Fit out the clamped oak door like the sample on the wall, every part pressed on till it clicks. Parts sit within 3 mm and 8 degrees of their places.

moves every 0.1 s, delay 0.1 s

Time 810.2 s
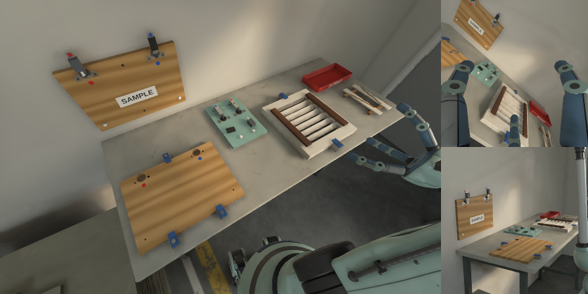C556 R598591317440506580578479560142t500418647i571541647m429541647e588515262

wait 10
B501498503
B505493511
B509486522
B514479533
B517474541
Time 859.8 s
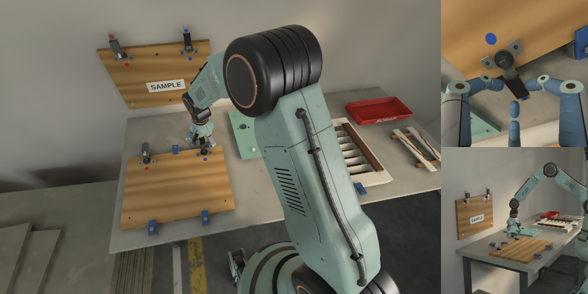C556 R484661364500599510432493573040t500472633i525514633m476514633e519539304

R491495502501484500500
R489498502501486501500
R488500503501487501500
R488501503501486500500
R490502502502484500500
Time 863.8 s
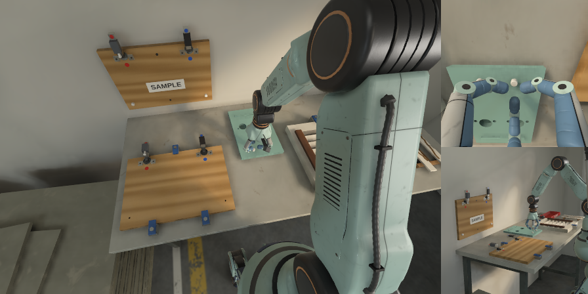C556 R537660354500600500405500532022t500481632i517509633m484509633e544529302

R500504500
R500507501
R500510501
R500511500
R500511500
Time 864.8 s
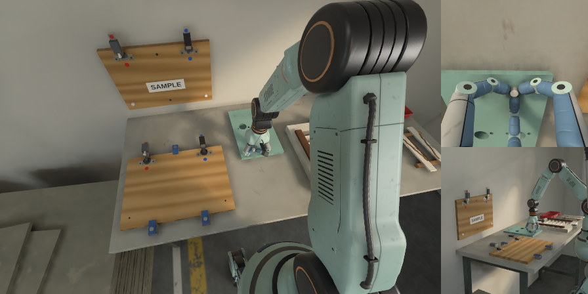C556 R537668354500600500405500532018t500483632i514508632m486508632e544533307

Rt500504501i497498501m503498501
Rm503498501
Rt500504500i496498500m504498500
Rt500505500i496498500m505498500
Rt500501499i498499499m502499499
Rt500502498i496498497m504498497
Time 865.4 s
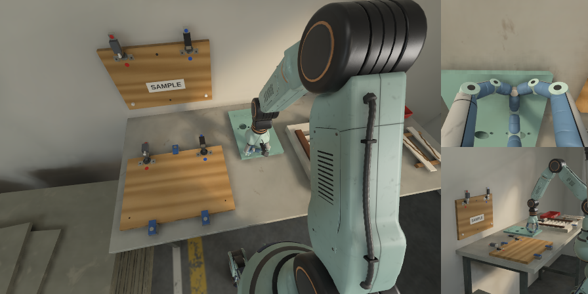C556 R537668354500600500405500532011t500487633i512507633m489506633e544533307

Rt500502497m504497496
hold
Rm504498497
Rt500502499
hold
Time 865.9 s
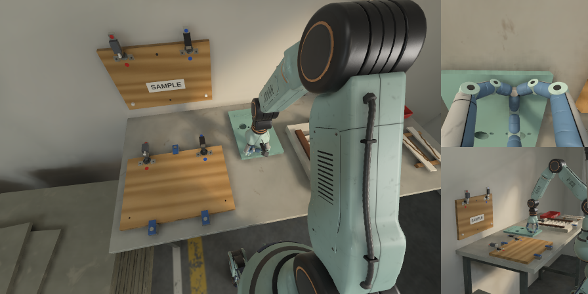C556 R537668354500600500405500532010t500487632i511506632m489506632e544533307

hold
R499490499
R497478498
R488468492502500501500
R477463485503500501500
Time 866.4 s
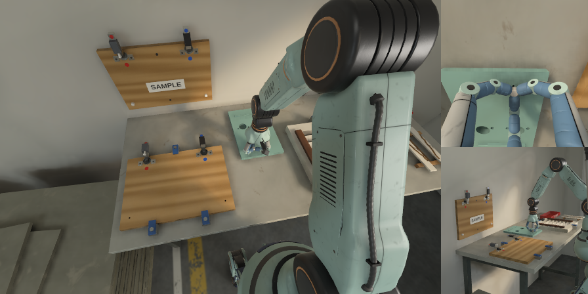C556 R537663354500600500405500532010t500487632i511506632m489506632e544530304

R467466479505500502500
R461473476507500503500
R458480474508500504500
R456485472508500505500
R455490472508500506500
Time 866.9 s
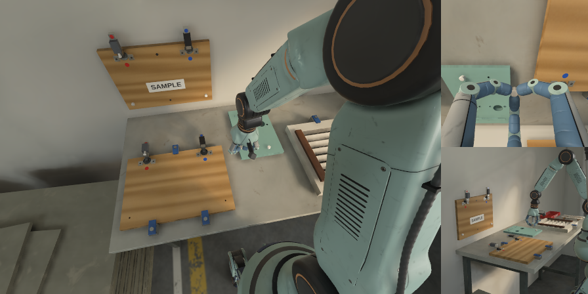C556 R519647343496599512405493532010t500487632i511506632m489506632e540517285

R455493472507500507500
R454496471506499508500
R454499470504499509500
R453500470502499508500
R453501471500499507500
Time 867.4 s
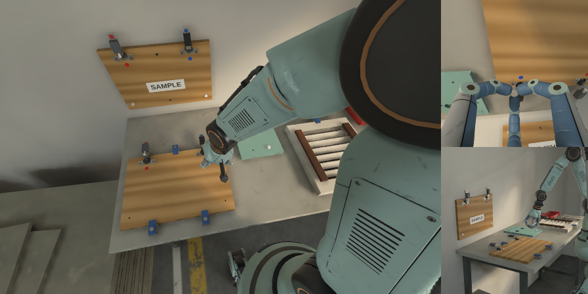C556 R494643328484596524407477529010t500487632i511506632m489506632e536513273

R453502472498499505500
R453501472496499503500
R452501471494499501500
R453501472492499499500
R453503472492499496500
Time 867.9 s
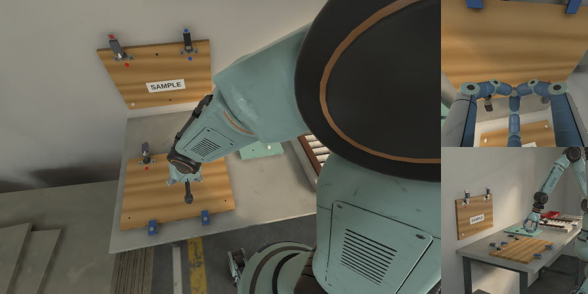C556 R468643312477595520409472529010t500487632i511506632m489506632e527514271

R453504472492500494500
R454506473492500493500
R454509473493500493500
R454513473494499493500
R454516474494500492500
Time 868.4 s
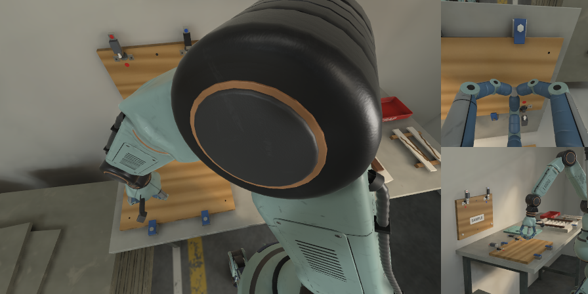C556 R444646296489599507406487532010t500487632i511506632m489506632e509523271

R458522476496500493500i497497498m503498498
R464527479498500496500
R477527486499500498500
R489522493
R497512498
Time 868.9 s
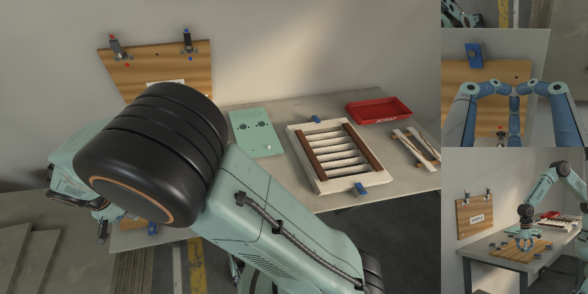C556 R424658284500600501405500533010t500486632i511506632m489506632e488538270

hold
R500500500
hold
R500501500
R501503501
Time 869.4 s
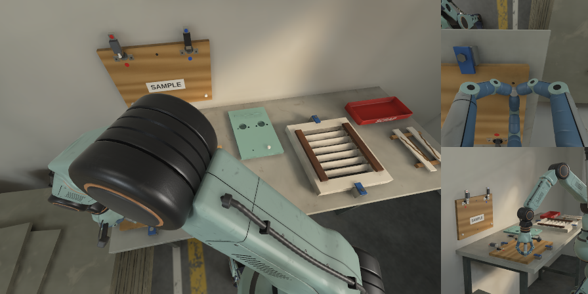C556 R423661284500600500405500533010t500486632i511506632m489506632e486541270

R502506502499500500500
R502507501
R501507500
R500506500
R500505500
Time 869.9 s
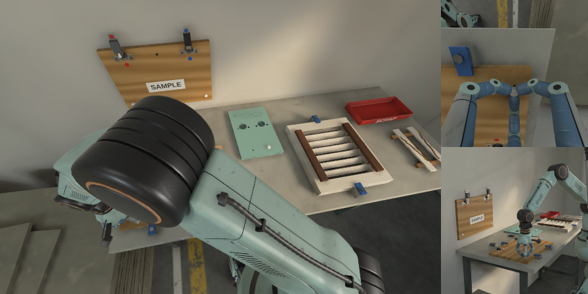C556 R423664284500600500405500533010t500486632i511506632m489506632e485542271

R500504500
R500504500
R500503500
hold
hold
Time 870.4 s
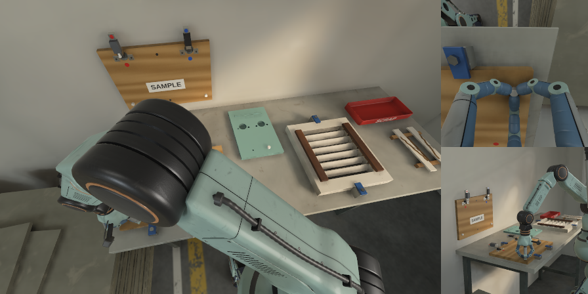C556 R423666284500600500405500533010t500486632i511506632m489506632e484543271

R500501500t500505497i492496495m506496496
R500502500t500507496i490495493m509494494
Rt500502499i497498498m503498498
Rt500498500i502501500m499501500
R500500500t500496500i504502500m497502500
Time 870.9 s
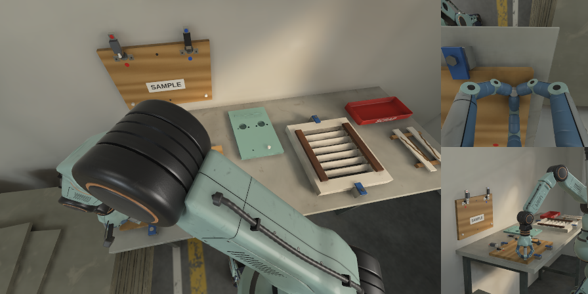C556 R423667284500600500405500533010t500486632i511506632m489505632e484543271

Rt500496500m497502500
Rt500498500
Rt500495500i505503500m494504500
R500497500t500485502i515509503m485509503
R500493500t500483507i519512510m480512510
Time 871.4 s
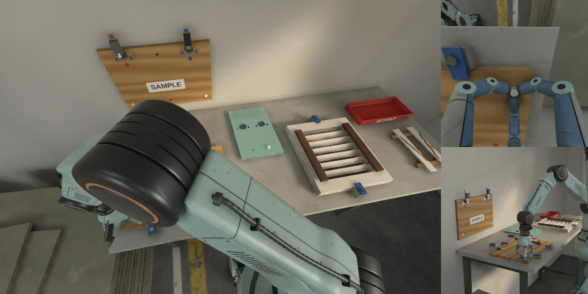C556 R423667284500600500405500533023t500480632i517509632m484509632e484543271

R498492500t500484509
R496492501
R493493503
R492494503
R491496503
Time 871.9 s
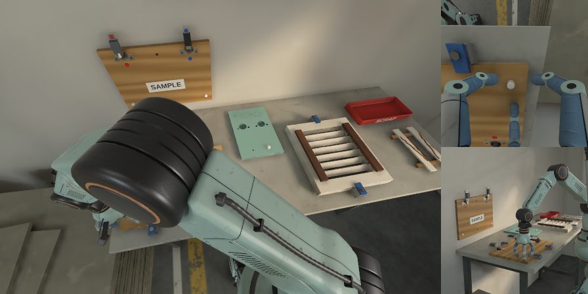C556 R421663285500600500405500533063t500461642i534520642m466520642e485542271

R490497504
R489498504t500499500
R490499504
R491499503
R492500502
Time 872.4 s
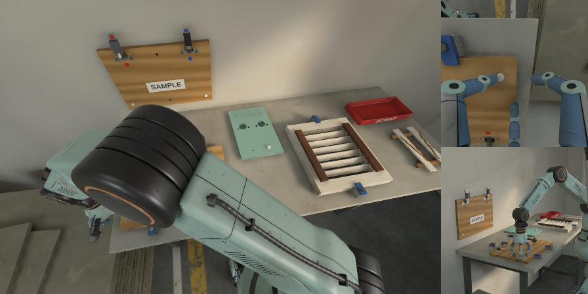C556 R416661286500600499405500533064t500460642i534520642m465520642e483545271

R495502501
R498503501
R500506501
R500510500
R500513500
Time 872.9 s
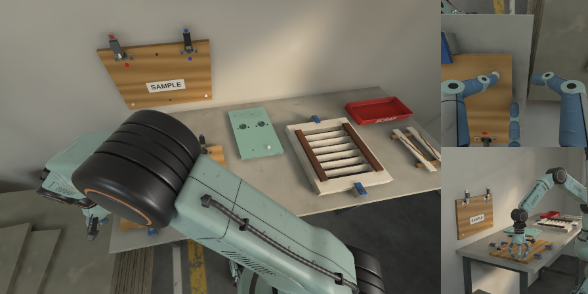C556 R414662287500600499405500533063t500461641i534520642m465520642e481547271

R499515501
R499517501
R499519501t500498503
R499519501t500498504
Rt500497505
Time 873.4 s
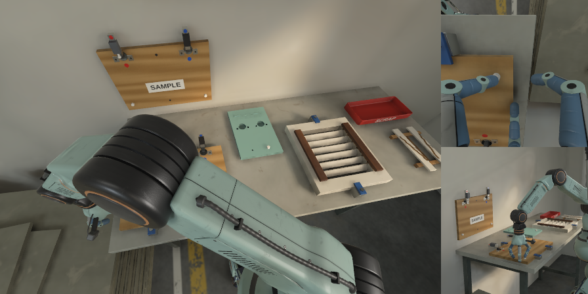C556 R413664287503600498406503533062t500462638i534520642m465520642e479550272

R498518501t500496506
Rt500495507
R498517501t500493509i502501502m498501502
R498509501
R499499501t500498505i495497493m506497493
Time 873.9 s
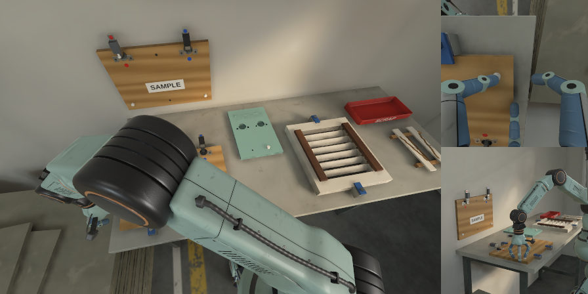C556 R413663287504600498406504533064t500462642i535520643m464521643e479550272

R505487504502500505500t500508495i489494489m511494489
R514474507502500505500t500507488i490494491m510494491
R527466513503500506500t500507489i491495496m509495496
R538470518503501507500t500505494m508495499
R544478521504502508500i495497499m505497499
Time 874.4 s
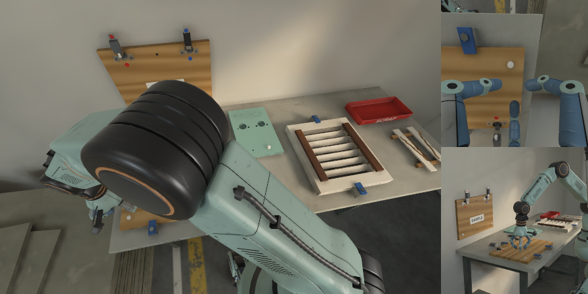C556 R422651292496600502406496533040t500470633i523513633m477513633e489538272

R547484522505502509500t500504500i495497500m505497500
R550488523505502509500t500506500m503498500
R550492524506502508500t500506500i497498500
R549496523507502506500t500505500
R550498524507502505500t500499499m501499499
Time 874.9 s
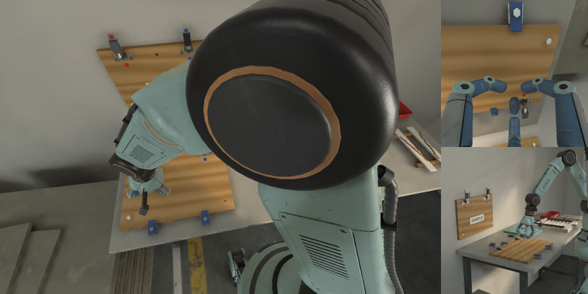C556 R448644305479597512409476535025t500478633i517510633m483510633e513521272

R549499524506502504500t500501499i496498498m504498498
R549500524506502502500t500499500i499500500m501500500
R549500524505503499500t500503500i498499499m502499499
R549500524504503497500i502501501m498501501
R549500524503503496500
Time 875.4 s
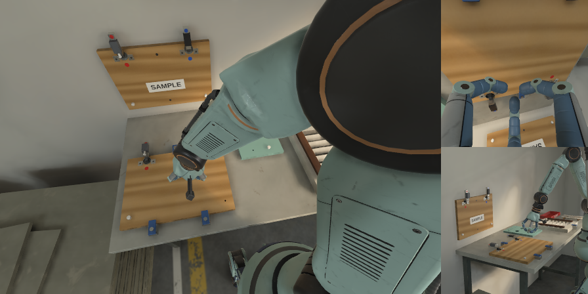C556 R475644318475594523412468536021t500480632i515509632m485509632e529514272

R550500526502503496500
R550500526501503495500
R550499526501503494500
R550499526499503493500
R550500526496502493500
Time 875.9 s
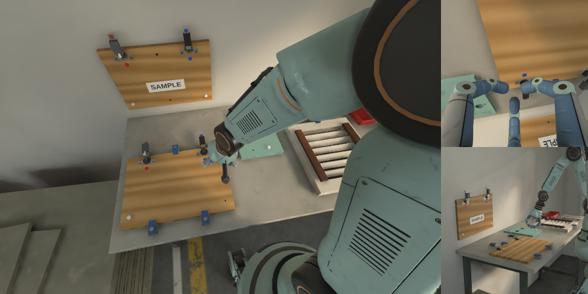C556 R502644331484595526412474539022t500481632i516510633m483509633e538512273

R549501526494502493500
R550502527492503493500
R550505527491503493500
R550508526491502494500
R549512526491502495500
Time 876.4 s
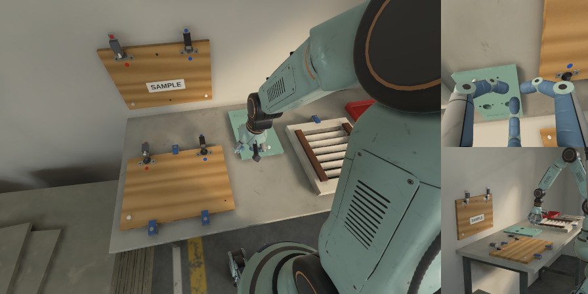C556 R529645345495599514411489545022t500481632i517510633m483510633e544515281

R547516525491502496500
R543522523492502498500
R539526520494501499500
R526526514
R512522507
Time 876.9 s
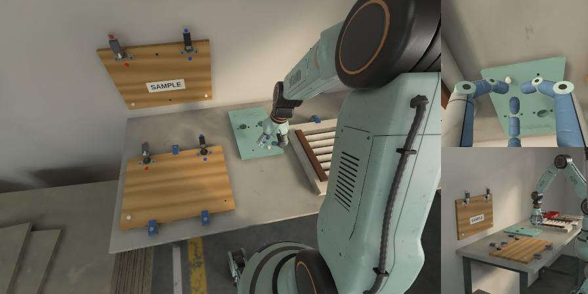C556 R552656356499600500412499548022t500481632i517510633m483510633e551526299

R504513502500500499500
R501504500
hold
hold
R499503500
R499507500
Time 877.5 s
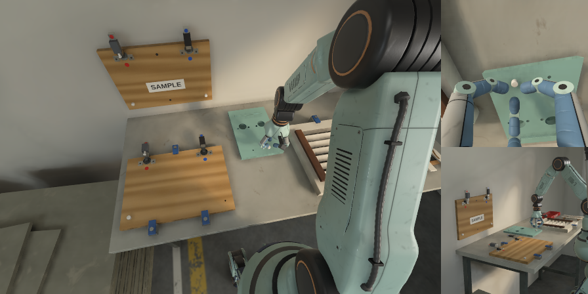C556 R554661357500600500412500548022t500481632i517510633m483510633e553530304

R500510501
R500511501
R500511500
R500510500m501500500
R500508500t500502499i497498498m504498498
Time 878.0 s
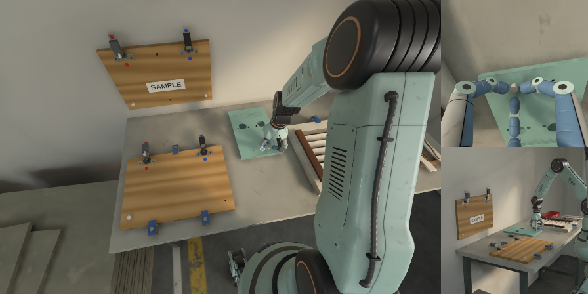C556 R554665358500600500412500548022t500481632i517510633m483510633e553532307

R500505500t500500501i500499500m501500500
Rt500502500i497498499m502498499
Rt500499501i501501501m499500501
R500501500t500501499i498499499m502498499
Rt500503499i496498498m504498498
Rt500503499
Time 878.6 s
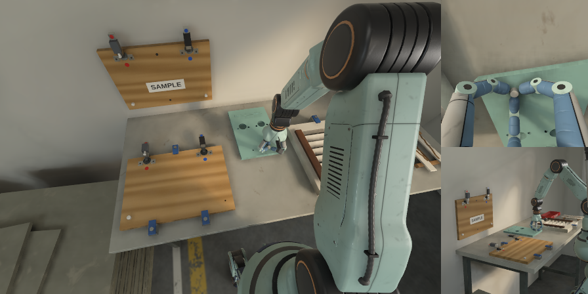C556 R554668358500600500412500548017t500483632i514508632m486508632e553534308

Rm503498499
Rt500502499i498499499m503499499
hold
Ri498499499
Rt500502500m502499499
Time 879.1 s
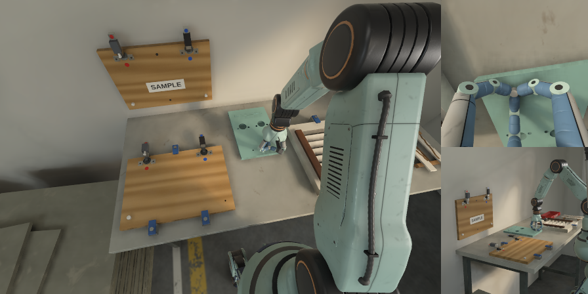C556 R554668358500600500412500548011t500486631i512507630m489506631e553534308

Ri497499499
R500498500m502498499
R499489499
R498478497501501500500m503498499
R491467489505501500500
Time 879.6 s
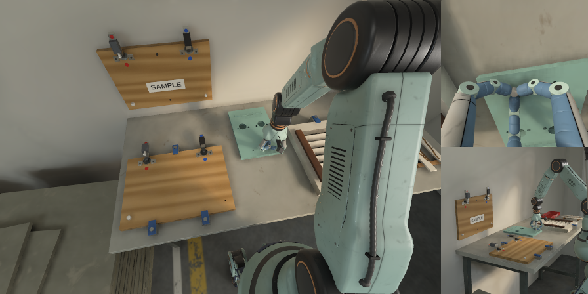C556 R554665357500600500412500548010t500486631i511507631m489506631e552533307

R483462479509501500500
R475465469512502501500
R471473463514502503500
R468480459514502504500i498498499m503499498
R466487458511502505500
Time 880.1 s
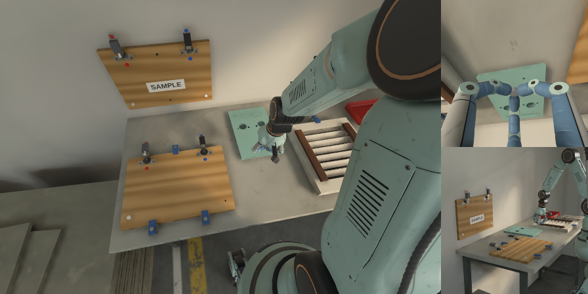C556 R542648343498598521414487550010t500486632i511507631m489506631e549516284

R465493458502502505500
R464497458493502503500i497499499
R464502460487502500500
R464506460483502498500
R465511460485502497500
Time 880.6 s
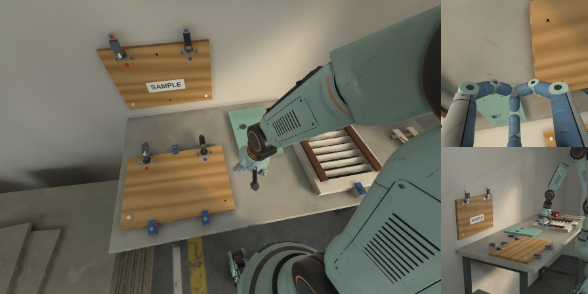C556 R524645320495599516417487554010t500486632i511506631m490506631e546510268

R465516461488502497500
R468523464492502498500i497499498
R472528468495501499500
R481528478497501500500
R490524489m502498499
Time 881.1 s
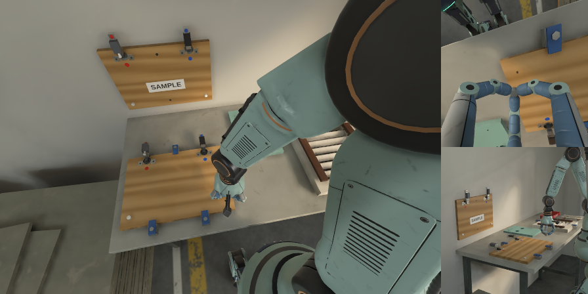C556 R509655302500600501418499558010t500486632i511506631m490506631e535514274

R496514496
R499505499
hold
hold
R501503501m503499498
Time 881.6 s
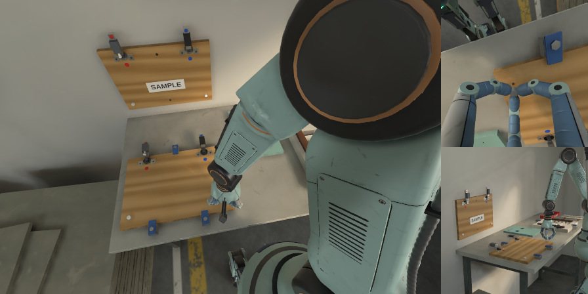C556 R506661299500600500419500558010t500486632i511506631m489506631e529517279

R502506502
R501508501
R500507500
R500505500
R500504500
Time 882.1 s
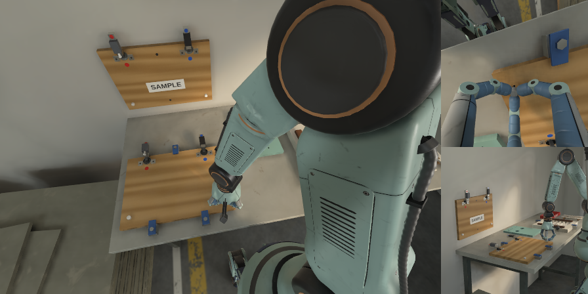C556 R507664299500600500419500558010t500486632i511506631m489506631e527519281

R500505500
R500505500
hold
hold
hold
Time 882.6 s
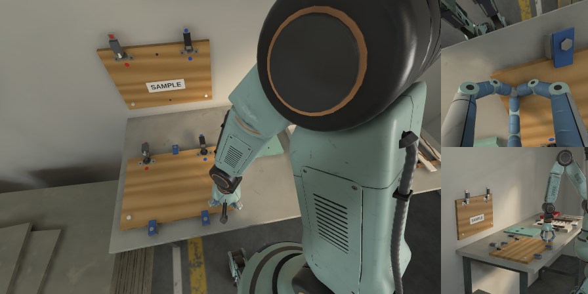C556 R507666299500600500419500558010t500486632i511506631m489506631e526520283

R500501500t500508495i489494492m511493492
R500502500t500510494i487493490m513492490
Rt500503498i496498497m505497497
Rt500498500i501501500m499501500
Rt500496500i503502500m498502500
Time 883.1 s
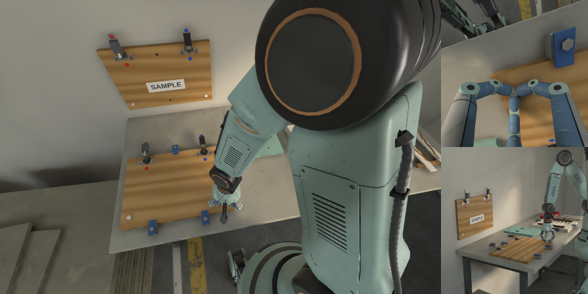C556 R507667299500600500419500558009t500487631i511506631m489506631e526521284

hold
Rt500499500
Rt500495500i505503500m494503500
R499497500t500485502i516509504m484509504
R499494500t500483508i520511511m479511511
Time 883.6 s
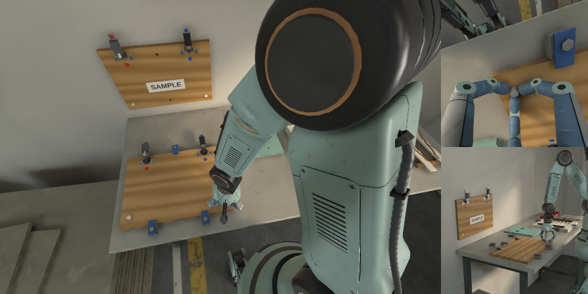C556 R507667299500600500419500558021t500481631i516510631m485509631e525521284

R499492501t500484509
R497492502m491505506
R494493504t500495503m497502501
R493495505m499501500
R492496506
